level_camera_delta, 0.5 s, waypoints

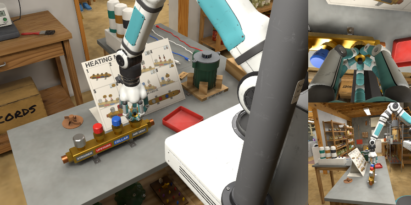R -99 668 835, 0 100 0, 95 0 -31, 17, tips 0 -16 146, 16 -7 146, 7 15 146, -8 14 145, -15 -3 146. Base. Camera 783, -2 59 81, 100 4 0

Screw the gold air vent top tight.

R502498502500502500483t500501500i499500500m500499500r501500500l500501500 B500501500
